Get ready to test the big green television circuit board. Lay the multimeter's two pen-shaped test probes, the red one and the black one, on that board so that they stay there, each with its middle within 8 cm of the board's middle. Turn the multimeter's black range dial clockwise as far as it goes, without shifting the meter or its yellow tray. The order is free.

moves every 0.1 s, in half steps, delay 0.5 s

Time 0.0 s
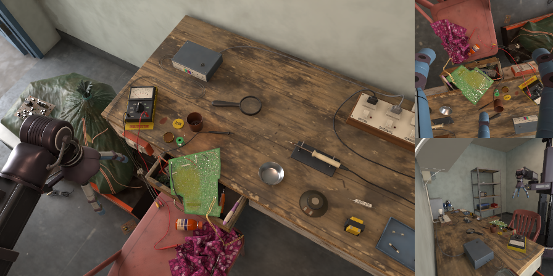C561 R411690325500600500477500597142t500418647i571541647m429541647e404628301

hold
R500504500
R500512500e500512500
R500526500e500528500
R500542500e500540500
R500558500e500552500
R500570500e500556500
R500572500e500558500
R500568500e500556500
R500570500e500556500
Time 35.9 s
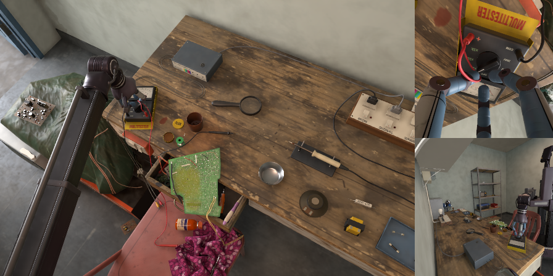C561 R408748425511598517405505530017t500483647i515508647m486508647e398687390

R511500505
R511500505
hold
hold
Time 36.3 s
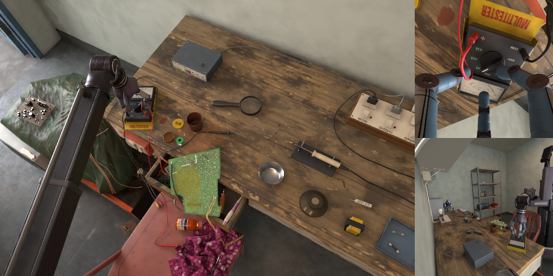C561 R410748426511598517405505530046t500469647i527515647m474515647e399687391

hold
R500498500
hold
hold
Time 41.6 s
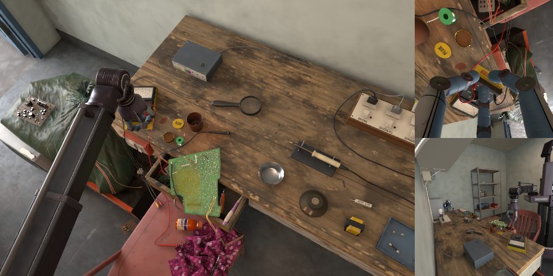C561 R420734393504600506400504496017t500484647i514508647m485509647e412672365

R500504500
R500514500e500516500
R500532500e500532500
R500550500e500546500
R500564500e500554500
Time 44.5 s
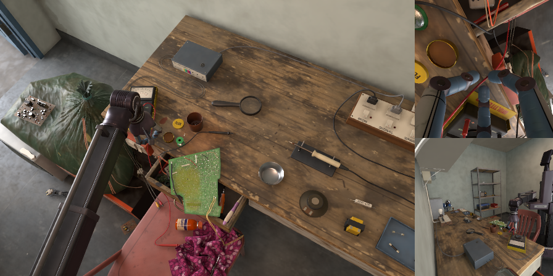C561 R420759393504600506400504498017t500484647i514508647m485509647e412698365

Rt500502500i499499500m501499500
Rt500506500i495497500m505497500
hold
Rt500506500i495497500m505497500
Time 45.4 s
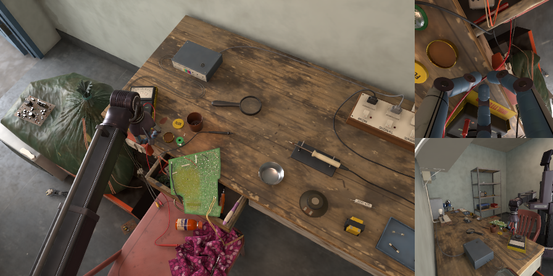C561 R420759393504600506400504498009t500488647i511506647m489507647e412698365

Rt500505497i495496497m505497497
Rt500509495i490493494m510493494
Rt500512494i487492492m513492492
hold
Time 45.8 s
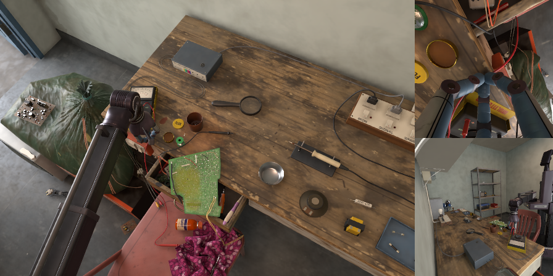C561 R420759393504600506400504498000t500493648i507505648m492505648e412698365

hold
hold
hold
hold
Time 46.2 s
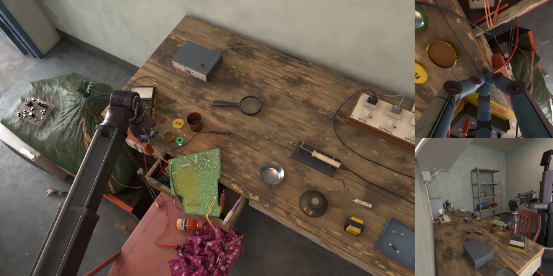C561 R420759393504600506400504498000t500494648i507504649m494504649e412698365

hold
hold
hold
hold
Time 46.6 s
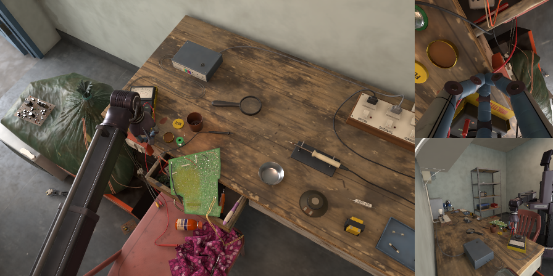C561 R420759393504600506400504498000t500495648i506505648m494505649e412698365

R500500502
R500490502e500490500
R500474500e500474500
R500454500e500458498
R500436498e498446498
R500428500e498442498
R500430500e498442498
R500430500e500444498
R500430500t500502498i497497498m503497498e500444498
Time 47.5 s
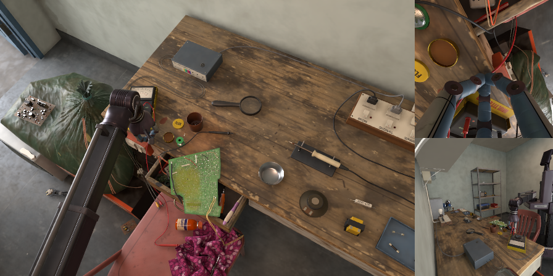C561 R420758393504600506400504498000t500495648i506505648m494505649e412696365

R500432500t500500498i498498498m502498498e500444500
R500442500e500444500
R500458500t500503498i495497497m504497497e500458500
Rt500506497i492496496m507496496
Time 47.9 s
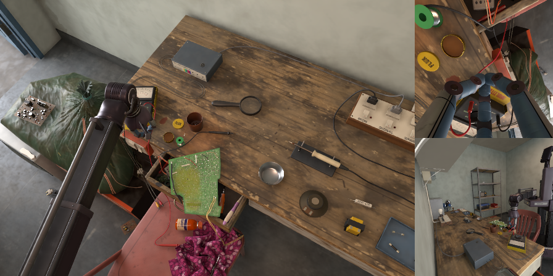C561 R420748393504600506400504498000t500495648i506505648m494505649e412687365

hold
Rm507496496
Ri493496496
hold
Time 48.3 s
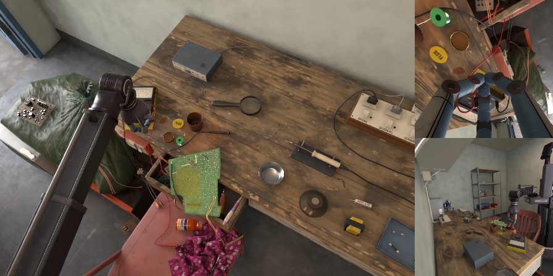C561 R420738393504600506400504498000t500493648i507504648m493504648e412677365

hold
hold
R502500502496494501500t500505497i494496496
R503500504492486503500t500500498i498499497m503499497
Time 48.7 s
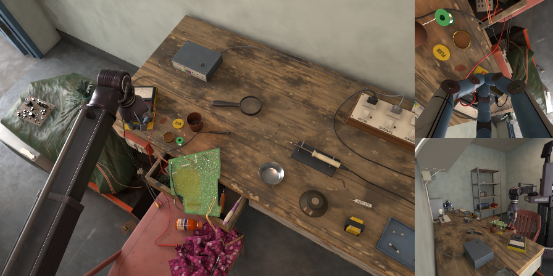C561 R420736393504600506400504498000t500493647i506504648m493504648e412674365

R505500507486474504500t500493499i504503499m496503499
R505500509483466506500t500490499i508505499m492505499
R506500511481462509500t500491500
R506498513479460511500
R506496513480460513500
R506494513481460513500
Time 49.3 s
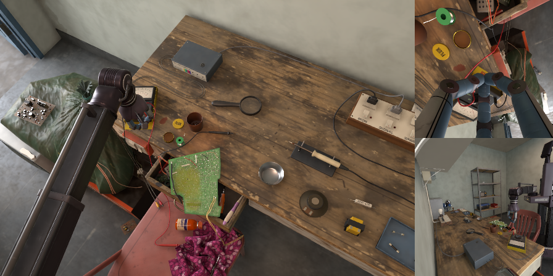C561 R420736394503600503400503494000t500492647i507504647m493504647e413674366

R506492513482462515500t500501500i500499500m500499500
R506490513482462515500
R506490511484464516500
R506492511486468514500
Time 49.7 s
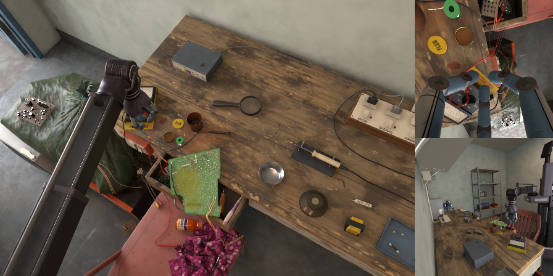C561 R421736395498600492404496472017t500483646i514509646m486509646e416674374

R505492507489476511500
R505494505493482509500
hold
hold
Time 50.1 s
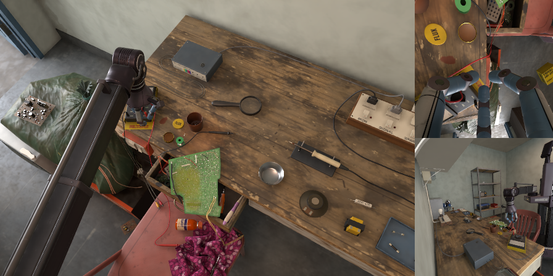C561 R422734397493598480414484452017t500483646i514508646m486508646e420674384

R500498500
R500500500498500500500
hold
R500500500
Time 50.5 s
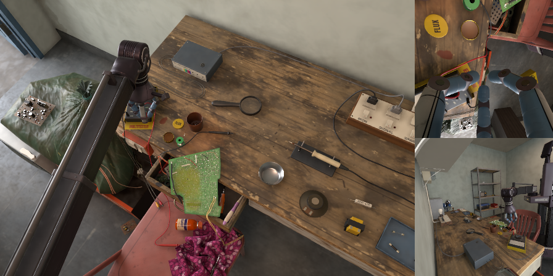C561 R423733398490596473423476441017t500484646i514508646m486508646e423674390

hold
R500502500
R500516500e500516498
R500534500e500534498
R500554500e497548496
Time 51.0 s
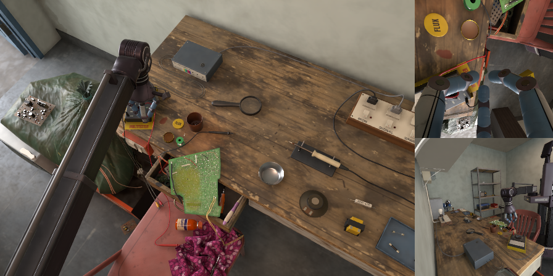C561 R423733398489596473424475441017t500484646i514508646m486508646e423674391

R500566500e497556492
R500572500e497558492
R500570500e497556494
R500562500e500556500
R500544500e503546504
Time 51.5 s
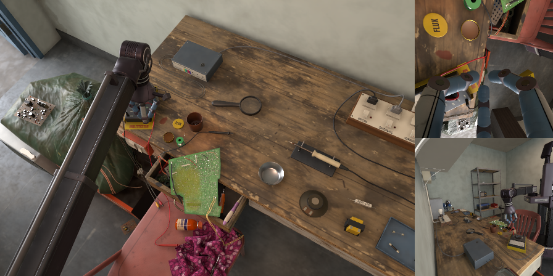C561 R423735398489596472424474441017t500484646i514508646m486508646e423677391

hold
hold
hold
hold
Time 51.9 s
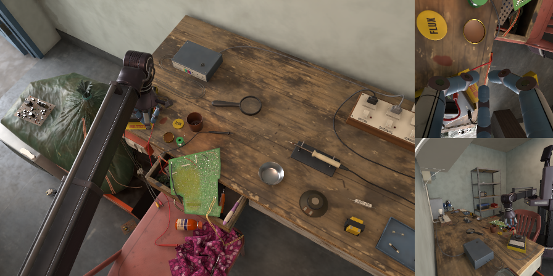C561 R423745398490596474424476440017t500484646i514508646m486508646e423686390

hold
R499500494500504500500
R499500490500508500500
R496500484500514500500
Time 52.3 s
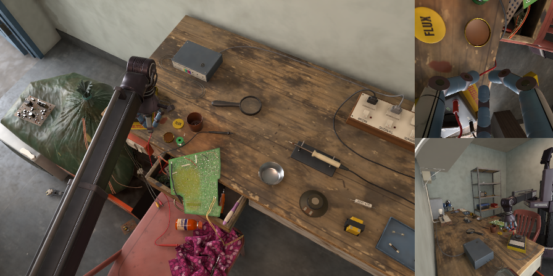C561 R423751398489596472424474441017t500484646i514508646m486508646e423692391

R496500482500518500500
R496500482500516500500
R498500486500512500500
hold
hold
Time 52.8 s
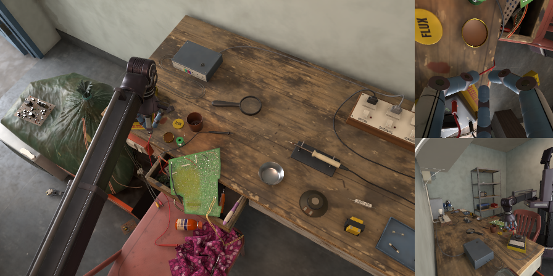C561 R423751397489596473422474443017t500484646i514508646m486508646e423692390

hold
R500502500
R500510500e500510500
R500524500e500524500
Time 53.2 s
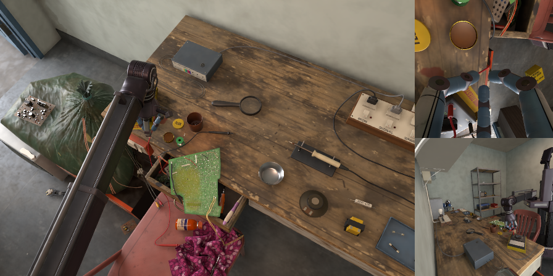C561 R422751395486596474417474450017t500484646i514508646m486508646e424692387

R500538500e500538498
R500540500e500540498
R500528500e500528498
hold
hold
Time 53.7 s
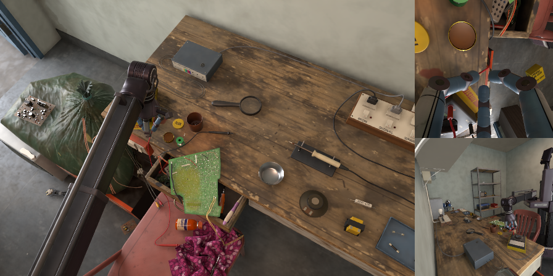C561 R422752395486596474417474450017t500484646i514508646m486508646e424693387

hold
Rt500503500i496498500m504498500
Rt500504500
Rt500504500i496498500m504498500
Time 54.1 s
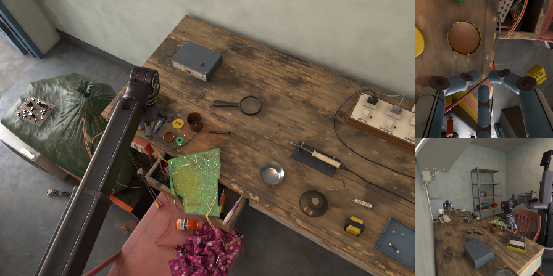C561 R422758395486596474417474450017t500484646i514508646m486508646e424699387

Rt500504500i496498500m504497500
Rt500504500i496498500m504497500
Rt500504500i496498500m504497500
Rt500504500i496497500m505498500
Rt500505500i495497499m505497499
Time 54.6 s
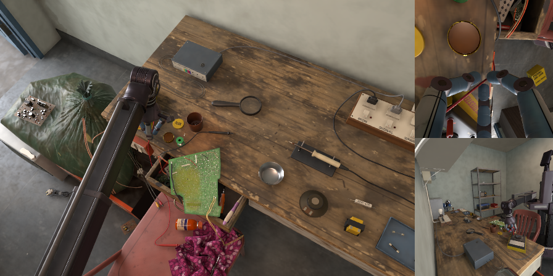C561 R422758395486596474417474450010t500487646i511506647m489506647e424699387

Rt500505500i494497499m506497499
Rt500506500i494497499
Rt500502499i493496499m503498498
Rt500507496i492495495m509495495
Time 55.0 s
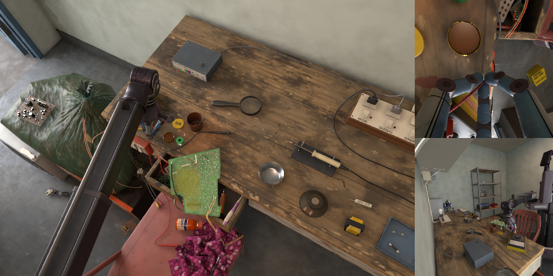C561 R422758395486596474417474450002t500490647i508505647m492504647e424699387

Rt500511494i487492492m514492492
Rt500513494m514492492
hold
hold
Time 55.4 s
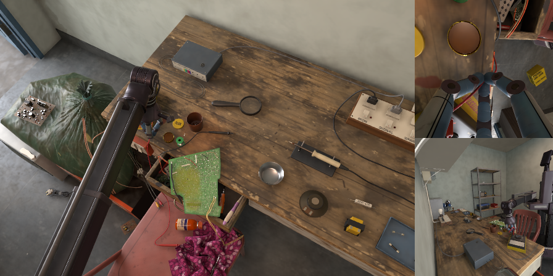C561 R422758395486596474417474450001t500492649i507504649m492505649e424699387

Ri487492492
hold
hold
hold
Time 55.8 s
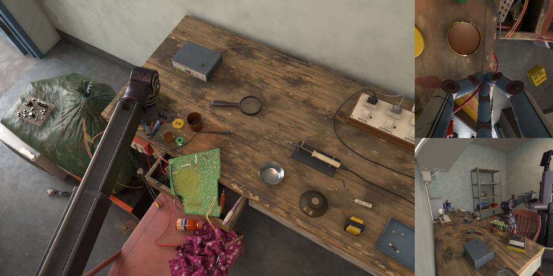C561 R422758395486596474417474450000t500492648i507504649m495503648e424699387

hold
hold
hold
R500492500e500492498
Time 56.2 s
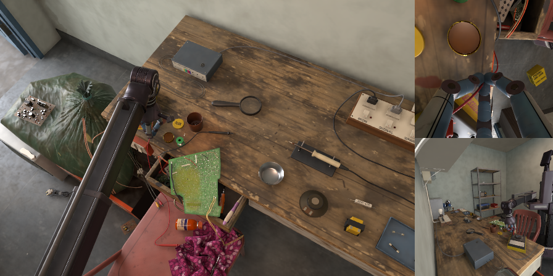C561 R422758395486596474417474450000t500493648i507504649m495504648e424699387

R500478500e500478498
R500460500e500462498
R500444500e502450502
R500430500e503444506
R500430500e503442504
R500430500e502444502
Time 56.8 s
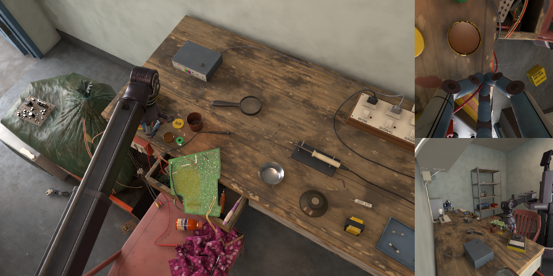C561 R422757395486596474417474450000t500493648i507504649m495504648e424699387

R500432498e502444500
R500432498e502444498
R502434498e500444498
R502432500e502444500
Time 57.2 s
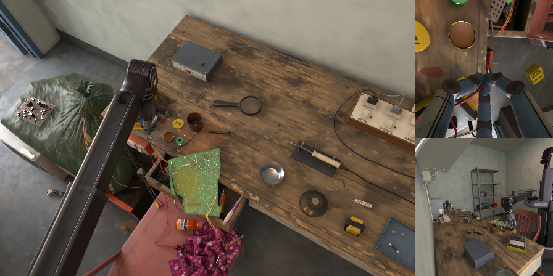C561 R422749395486595473417474450000t500493648i507504649m495504648e424691387

R500436500e500444498
R500446500e497444494
R500464500e497462494
R500482500
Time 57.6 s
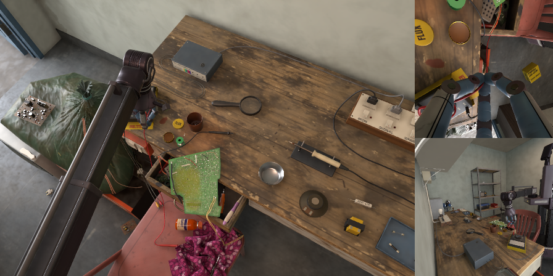C561 R422738395486595473417473451000t500493648i507504649m495504648e424681387

hold
hold
hold
hold
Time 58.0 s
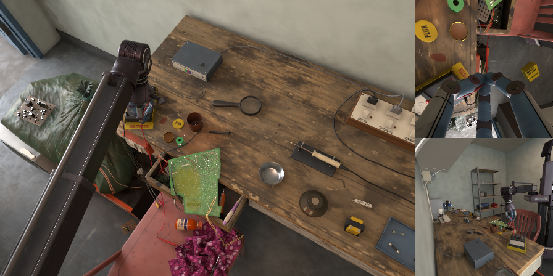C561 R422729395486595473417474450000t500493648i507504649m495504648e424671387

hold
R500500500502502500500
R494500501502508498500
R488500504501516494500
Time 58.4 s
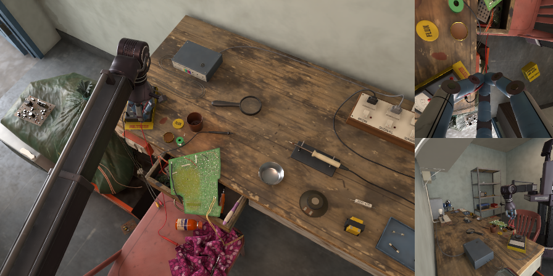C561 R422728395486595474417474450000t500493648i507504649m495504648e424669387

R477502507501526490500
R469504510502538486500
R461506513504550483500
R458506516506560481500
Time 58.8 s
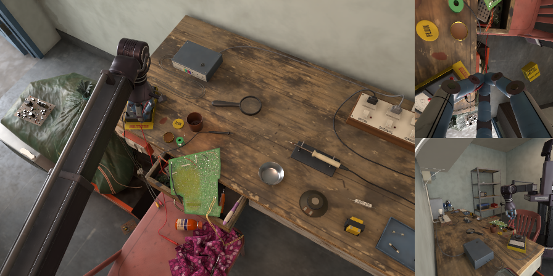C561 R422728395486596474417475451000t500493648i507504649m495504648e424669387

R458506520506564481500
R460506521506566481500
R465506523506568483500
R467504525506568485500
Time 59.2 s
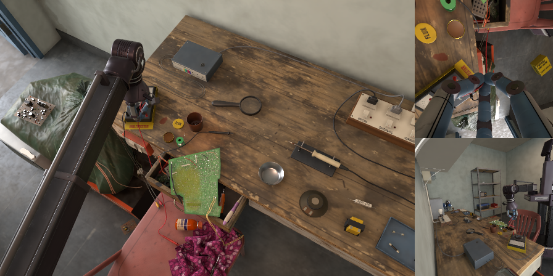C561 R418728396488597477408480465000t500493648i507504649m495504648e420669386

R471504526508568485500
R475502527508568487500
R480502531509570489500
R484502532507570491500
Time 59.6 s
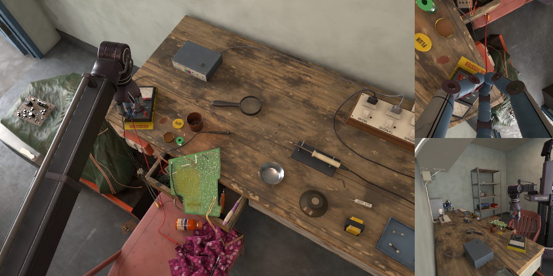C561 R411729400492598484400492501000t500493648i507504649m496504648e412669385

R488502534507570491500
R492502533505570493500
R497500535505570493500
R501500536505570495500
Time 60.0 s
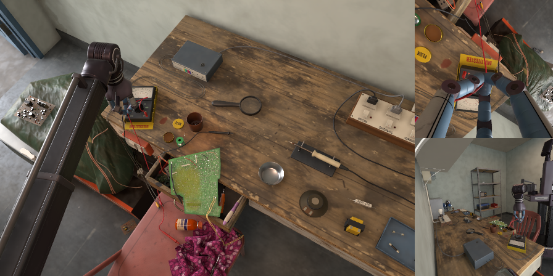C561 R406730404495599491408499540000t500493648i507504649m496504648e405669385

R503500536505570495500
R505500536508570497500
R509500535508570497500
R511500535508568499500
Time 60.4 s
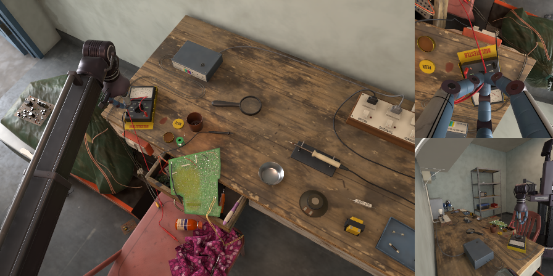C561 R404730410498600496432501573000t500493648i507504649m496504648e402669387

R513498535510568499500
R515498534510570501500
R515498534512570502500
R517498536512570502500
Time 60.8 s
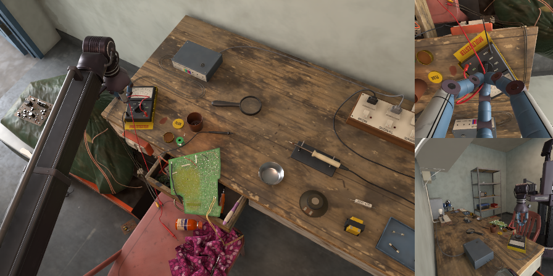C561 R405730416500600500467500595000t500493648i507504649m496504648e401669391

R519496538517568504500
R521496538517566504500
R521494538519564506500
R519494536519560506500
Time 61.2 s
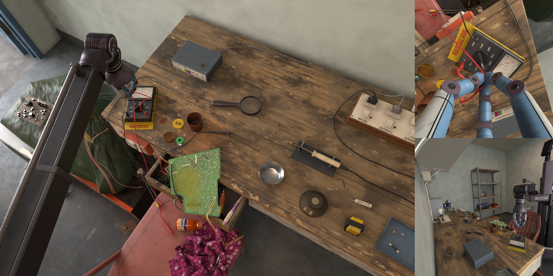C561 R407730423501600505508495600000t500493648i507504649m496504648e402669394

R516494532517552506500
R514494526515542506500
R511496519511530505500
R508496513508520503500
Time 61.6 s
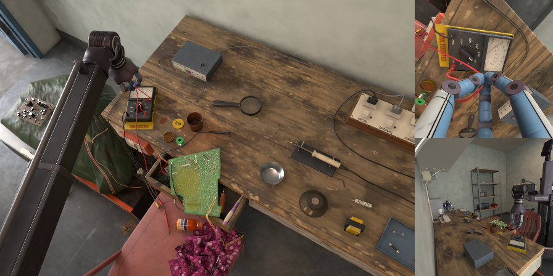C561 R410730429503599514546487588000t500493648i507503649m496504648e404669396

hold
hold
R500500500500502500500
R500500500t500510495
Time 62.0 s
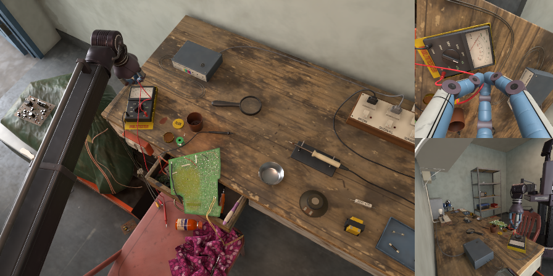C561 R413729435504597522570481569000t500493648i507503649m496504648e406669397

hold
hold
hold
hold
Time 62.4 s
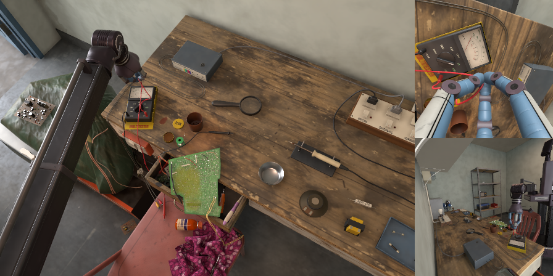C561 R414729436505597524575480564000t500493648i507503649m496504648e406669397

hold
hold
hold
hold
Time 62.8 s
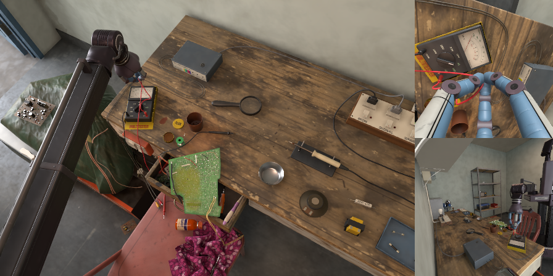C561 R414729436505597524575481563000t500493648i507503649m496504648e406669397

hold
hold
hold
hold
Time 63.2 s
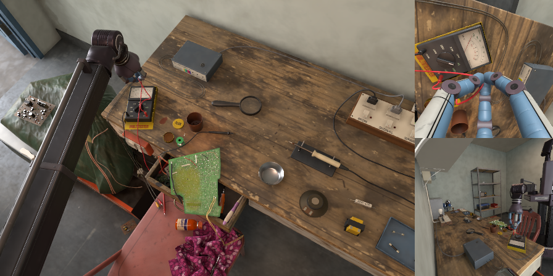C561 R414729436505597524575481563000t500493648i507503649m496504648e406669397

hold
hold
R500506500e500506500
R500522500e500522500
